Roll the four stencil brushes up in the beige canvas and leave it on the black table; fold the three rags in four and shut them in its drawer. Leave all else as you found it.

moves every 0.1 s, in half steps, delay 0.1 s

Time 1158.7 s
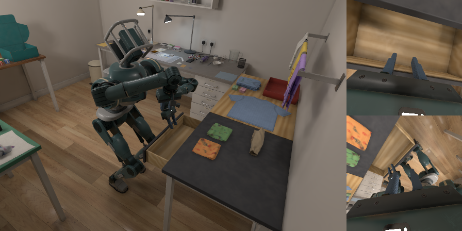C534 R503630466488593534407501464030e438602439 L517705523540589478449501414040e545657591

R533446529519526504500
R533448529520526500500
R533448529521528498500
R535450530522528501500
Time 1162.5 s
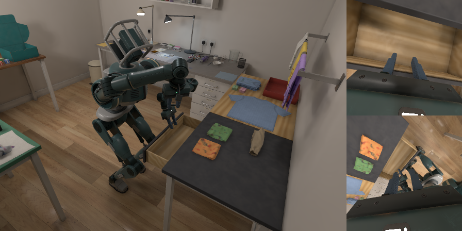C534 R508624448489596524408500460030e443595445 L517705523540589478449501414040e545657591

R481514462498464499500e495500496
R482514463500466500500e497496500
R483514466500466500500e496492502
R482514467500464500500e493494503
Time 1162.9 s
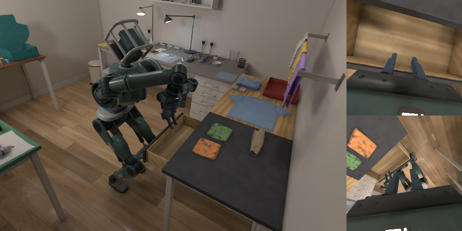C534 R504627441484596521420500440030e442594445 L517705523540589478449501414040e545657591

R482514467498464499500e496496499
R483512466498464499500e494496501
R482510467500464500500e496496502
R482508467499466502500e496498499
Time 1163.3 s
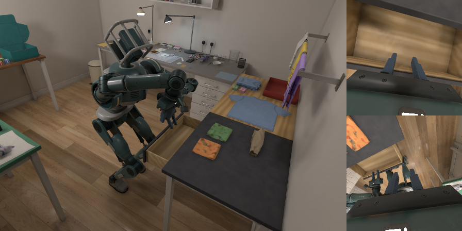C534 R500629434480597516439501421030e440594445 L517705523540589478449501414040e545657591

R482508467497466500500e495500496
R483508466500464500500e492500497
R483506466500464500500e491502496
R480504466500466500500e489502495
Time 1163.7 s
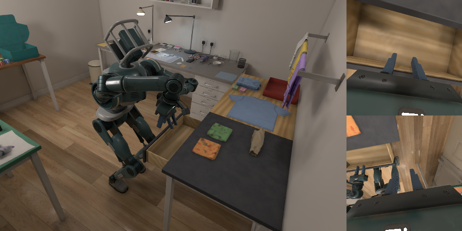C534 R496631426476597510462500407030e439594444 L517705523540589478449501414040e545657591

R480504466499466502500e493498500
R478500465497468508500e501492508
R478498465495470514500e513486517
R478498465494470518500e518486520
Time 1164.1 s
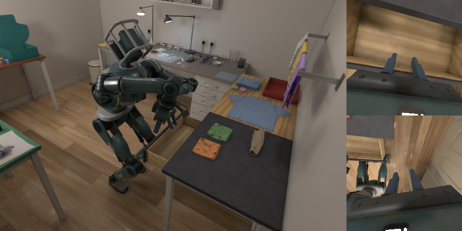C534 R491631419470596503486498401030e439592446 L517705523540589478449501414040e545657591

R478498465495470521500e520488520
R477496464495472521500e517492514
R476496465493472520500
R476498465493472520500
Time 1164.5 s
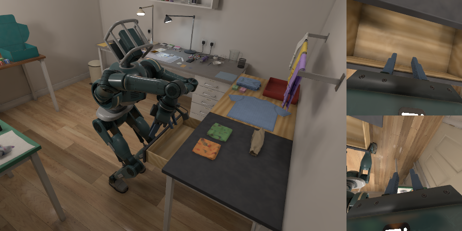C534 R486631411457590491509494401030e442590449 L517705523540589478449501414040e545657591

R474496464493472520500
R474494464493472520500
R473490466495472521500
R473486466495472521500
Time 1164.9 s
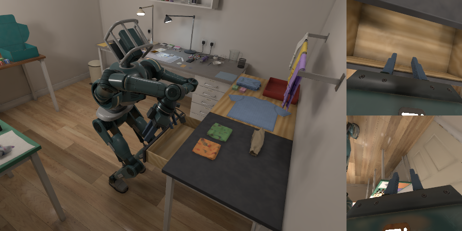C534 R481630403448582477531493405030e441590448 L517705523540589478449501414040e545657591

R473486466495472521500
R473486466495472521500
R473488466493474520500
R475486470494476518500
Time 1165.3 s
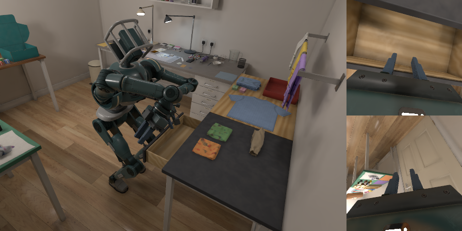C534 R475627395442572462551497414030e437590447 L517705523540589478449501414040e545657591

R479488475497480515500
R486492482497484510500
R491494489498490506500
hold
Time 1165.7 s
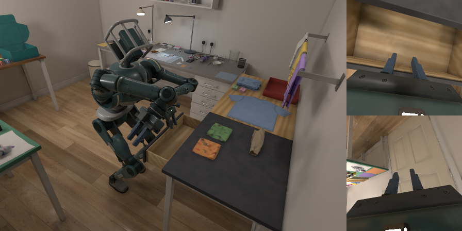C534 R470624390441565452564500423030e433589445 L517705523540589478449501414040e545657591

hold
hold
hold
B502500500
B510500500
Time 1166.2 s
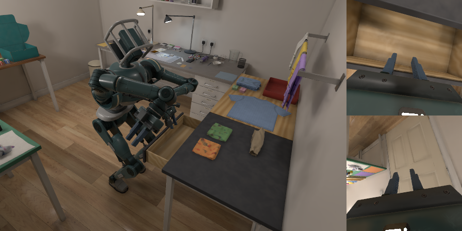C534 R471624390441565451564500423030e433589445 L518705523540589478449501414040e545657591

B522500500
B529500500
B526500500
R498500499 B513500500
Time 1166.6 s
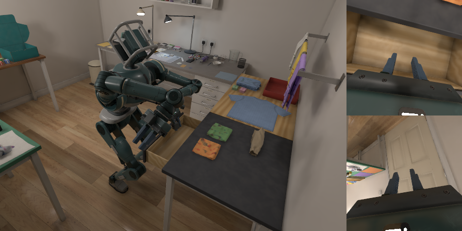C534 R480624385441565452564500423030e442589440 L527705517539589478449501414040e554657586

hold
hold
hold
hold
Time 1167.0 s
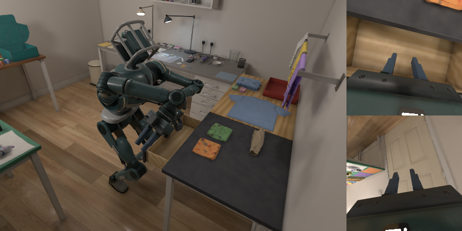C534 R480624385441565451564500423030e442589440 L527705517540589478449501414040e555657585

hold
hold
R503506512502506494505 L506486495500500503504
R506512526505514489500 L513472489504500505500
R509516539507520483500 L518460486504500508500
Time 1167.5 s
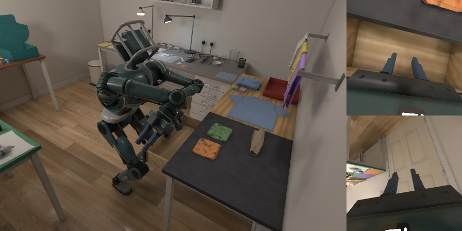C534 R481625387442568455560499420035e442590440 L528702516538590479449501414044e555655585

R512520545510522480500 L522454479505500511500
R511522550508524479500e493498500 L529456474505500511500
R511524550508526479500e490496500 L534464470506500512500
R511524550511526478500e485500497 L539474469506500512500
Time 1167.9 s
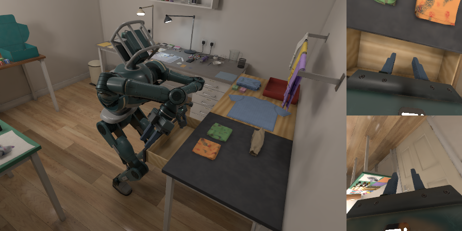C534 R483630398447579470544495410035e441590439 L534693511530594482449500414044e556650584

R509526549511524478500e481502492 L542482466507500515500
R509526549509524477500 L546488464507500515500
R509526549509526477500 L547490462505500514500
R511526547509526477500 L546492464505500514500
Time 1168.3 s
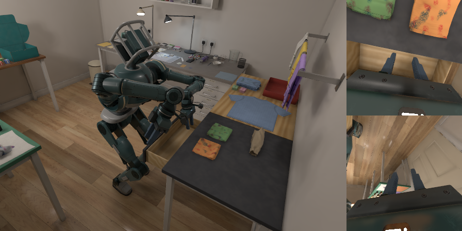C534 R485637410458590487523496403035e436590437 L545689502518598487449498414044e556648581

R509528546509524477500 L546494464505500514500
R508528547508524479500 L547496465505500511500
R508528547506524477500e462524480 L547496465505502511500
R508530547504526478500e458526480 L547498465505502511500
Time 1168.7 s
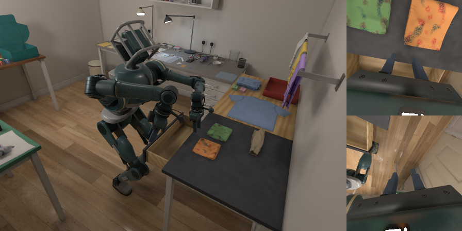C534 R487642419471596497507498400035e429593434 L555688495510599491449497414044e554647574

R508530547501526478500e458528480 L548502463505500511500
R507530549499526477500e458530480 L547508465503500510500
R505532548499526477500e461536479 L546514467503500510500
R506528543499524477500e464536482 L543518467503500507500
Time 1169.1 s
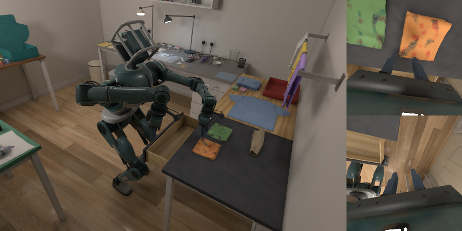C534 R488649430488599500487498401035e420600429 L565690488501600494449496414044e551645564

R505526538500520480500e472528487 L540518472501500506500
R503522530501516486500e480522490 L530516479502498504500
R502516521500512490500e486518492 L521512485500498503500
R500508510 L511506491
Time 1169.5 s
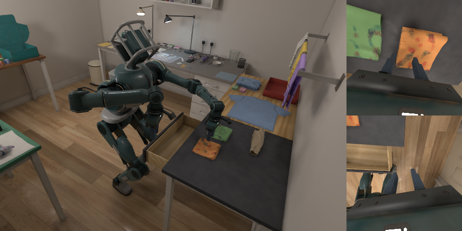C534 R489654437500600500474500403035e415605427 L572694483497600495450495414044e546644556

L504502498500500500500
R502500501500500500500
R500500500
hold
L502504501
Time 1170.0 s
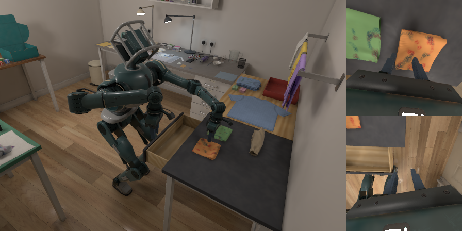C534 R489654437500600500474500404035e415606427 L572694483497600496450495414044e546644555

L500510500
L500518500
L500520500
L500522500
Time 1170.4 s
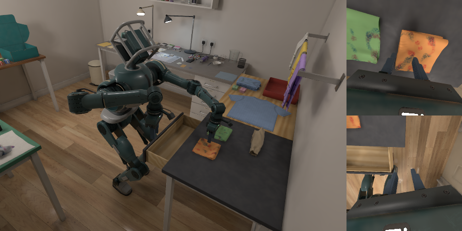C534 R489654437500600500474500403035e415606427 L572697483497600496450495414044e546646555

L500522500
L500520500
L500516500
L500512500
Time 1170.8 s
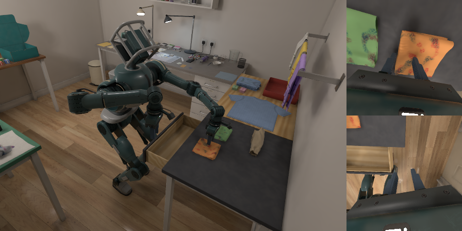C534 R489654437500600500474500403035e415606427 L572701483497600496450495414044e545648555

L500510500
L500506500
hold
hold
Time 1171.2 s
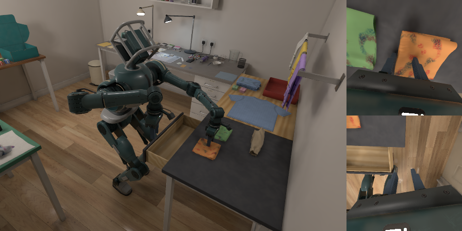C534 R489654437500600500474500403035e415606427 L572703483497600496450495414044e545649555

hold
L500504500
L500506500
L500508500
L501508498
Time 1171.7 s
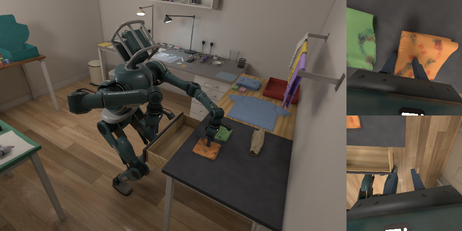C534 R489654437500600500474500403035e415606427 L572704483497600496450495414044e545649555

L501508498
L500508500
L500510500
L500510500500500500496
hold
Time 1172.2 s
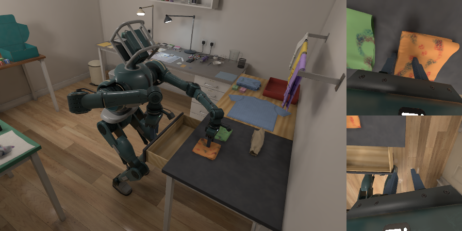C534 R489654437500600500474500403035e415605427 L572704483498600495449495414041e545650555

L498508499500500500496
hold
L498508499500500500497
L497508498
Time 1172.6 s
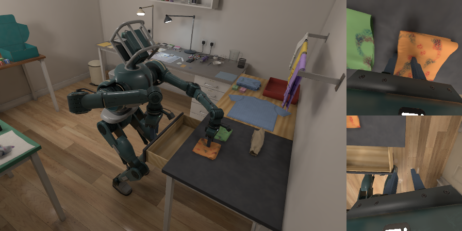C534 R489654437500600500474500403035e415606427 L572704482498600494449494414034e545650555

L497510498503500500497
L498510496
L497508498502500501496
L497508498
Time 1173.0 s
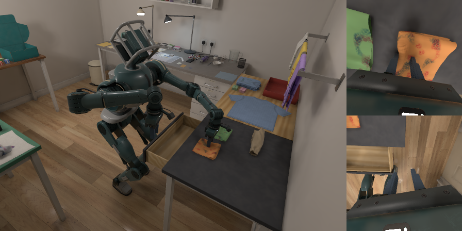C534 R489654437500600500474500403035e415606427 L571704482498600495449494414028e544650554

L498510499500500500496
L498510496
L497508498503500500497
L497508498
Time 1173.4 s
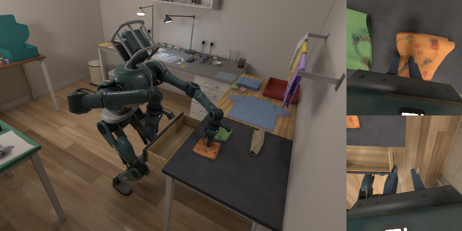C534 R489654437500600500474500403035e415606427 L571704481498600495449494414021e544650553

L497510498503500500496
L497508498
L498508499500500500496
L498510496
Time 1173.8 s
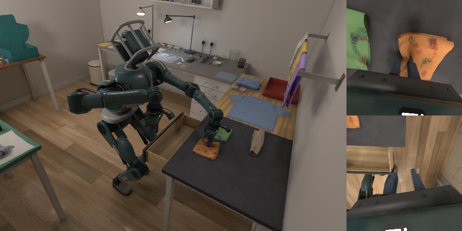C534 R489654437500600500474500403035e415606427 L570704480498600495449495414014e543649552

L498510496502500501493
L496508495502500501493
L495508494500500500494
L495510496500500500495
